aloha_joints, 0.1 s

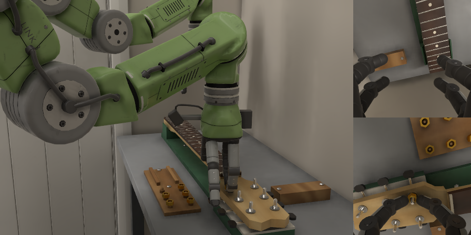R joints -27 -12 28 92 127 138 77, 392 -40 924, 0 -1 -100, 21 98 -1, 126, tips 18 -104 128, 18 103 128, -18 13 145, -18 -13 144. L joints 28 3 45 65 119 149 76, 482 413 1014, 0 0 -100, -97 26 0, 66, tips 19 41 146, 18 -41 146, -18 -41 146, -18 41 146. Torso joints 847. Base. Camera 159 -706 1222, 22 94 -24, 97 -23 0
[0.491, 0.056, 0.782, 1.137, 2.081, 2.595, 1.330, 0.52, 0.019, 0.041, 0.146, 0.018, -0.041, 0.146, -0.018, -0.041, 0.146, -0.018, 0.041, 0.146, -0.472, -0.207, 0.484, 1.601, 2.225, 2.401, 1.343, 1.00, 0.018, -0.104, 0.128, 0.018, 0.103, 0.128, -0.018, 0.013, 0.145, -0.018, -0.013, 0.144, 0.847, 0.000, 0.000, 0.000]

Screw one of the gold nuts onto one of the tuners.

[0.490, 0.056, 0.782, 1.137, 2.081, 2.595, 1.330, 0.53, 0.019, 0.041, 0.146, 0.018, -0.042, 0.146, -0.018, -0.042, 0.146, -0.018, 0.042, 0.146, -0.483, -0.153, 0.419, 1.621, 2.210, 2.424, 1.780, 1.00, 0.018, -0.103, 0.128, 0.018, 0.104, 0.129, -0.018, 0.009, 0.143, -0.018, -0.010, 0.143, 0.848, 0.000, 0.000, 0.000]
